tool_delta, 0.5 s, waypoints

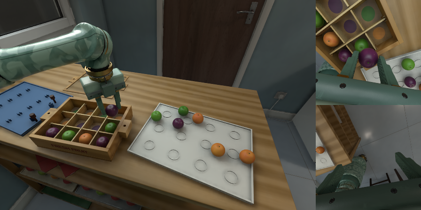R 530 153 124, 0 100 0, 90 0 -44, 110. L -155 338 372, 1 100 0, 84 -1 55, 41. Base. Head 26 41. Camera 456, 0 66 75, 100 0 0

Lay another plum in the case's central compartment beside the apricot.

R500500500500500500500 L540437517501500500499 B500500500
